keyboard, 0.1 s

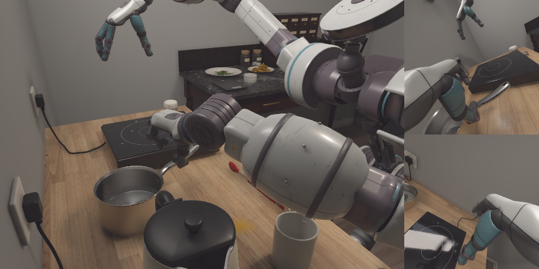R -242 166 968, 0 100 0, -90 0 -43, 119, tips 21 -14 152, 30 130 154, 6 130 155. L -96 360 665, -25 90 35, 68 42 -60, 33, tips 23 -21 138, 23 -95 140, 9 -54 93. Camera 489, 0 43 90, 100 1 0

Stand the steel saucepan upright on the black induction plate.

L> d2 w1 i1
